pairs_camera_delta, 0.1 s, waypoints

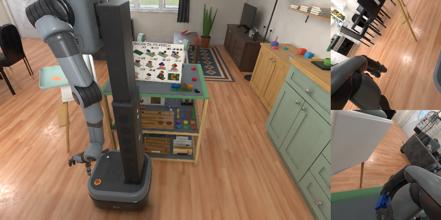R -399 -472 1724, -2 81 59, -67 -45 59, 25, tips 16 24 123, 25 66 125, 6 67 125, -13 42 57. L -473 328 1075, -22 86 46, 81 43 -40, 96, tips 17 13 122, 29 -106 123, 6 -107 125, -18 -107 121. Base. Camera 1520, 2 -81 -59

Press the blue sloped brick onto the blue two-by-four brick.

R: position x=+2 y=-69 z=-51 rotation rx=-0.3 ry=-6.5 rz=-4.6 grip=-15 thumb thumb_x=+4 thumb_y=+31 thumb_z=-11 index index_x=-1 index_y=-17 index_z=-5 middle middle_x=+0 middle_y=-14 middle_z=-5 ring ring_x=+0 ring_y=-1 ring_z=+0 | L: position x=+0 y=+0 z=+0 rotation rx=+0.1 ry=+0.1 rz=+0.3 index index_x=+0 index_y=+0 index_z=+0 middle middle_x=+0 middle_y=+0 middle_z=+0 | base forward=+1 left=+0 turn_left=+0.0
